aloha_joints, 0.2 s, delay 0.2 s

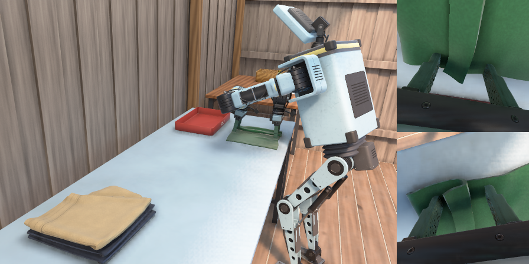R joints 97 4 -107 118 -112 82 -86, 251 31 22, -3 -1 -100, -40 92 0, 62. L joints 86 31 -85 107 54 -90 98, 465 128 23, 18 8 -98, -39 92 1, 63. Torso joints 432. Base. Camera -627 1581 636, 65 -68 -34, -71 -70 4
[1.504, 0.550, -1.478, 1.872, 0.935, -1.571, 1.712, 0.57, 1.691, 0.074, -1.865, 2.055, -1.947, 1.438, -1.501, 0.56, 0.432, 0.000, 0.000, 0.000]

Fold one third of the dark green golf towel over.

[1.488, 0.633, -1.472, 1.942, 0.929, -1.563, 1.702, 0.57, 1.672, -0.008, -1.859, 2.002, -1.943, 1.452, -1.473, 0.56, 0.432, 0.000, 0.000, 0.000]
